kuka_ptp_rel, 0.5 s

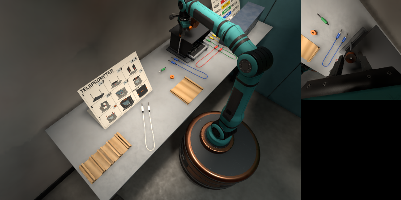R joints 29 3 91 0 86 106, 615 -302 210, 0 0 -100, 71 -71 0, 44. Base. Camera 216 742 1058, 29 -46 -84, -85 -53 0

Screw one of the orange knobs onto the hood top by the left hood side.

PTP_REL {A1 0.05, A2 -0.08, A3 0.07, A4 0.05, A5 -0.21, A6 -56.39}
